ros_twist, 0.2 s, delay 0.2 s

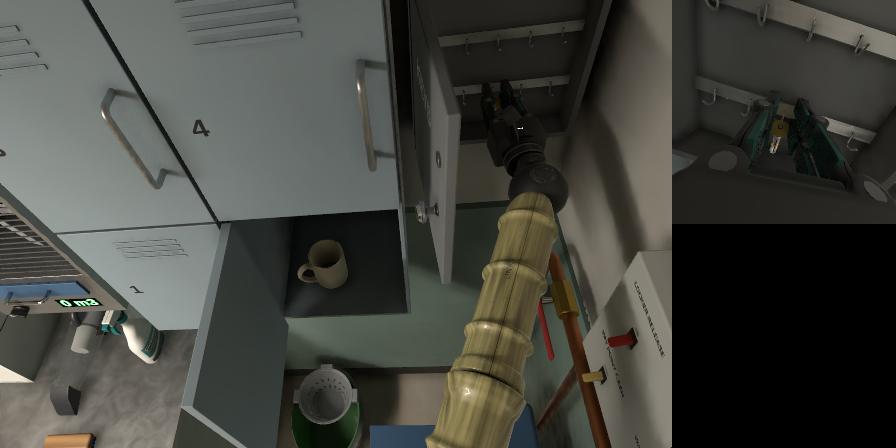R 1091 312 374, 62 79 0, 79 -62 -1, 21. Camera 458 -79 981, 31 53 -79, 72 -67 -16

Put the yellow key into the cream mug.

twist: {linear: {x: -0.144, y: -0.141, z: 0.007}, angular: {x: 0.00, y: 0.00, z: 0.00}}
gripper: {position: 0.011}
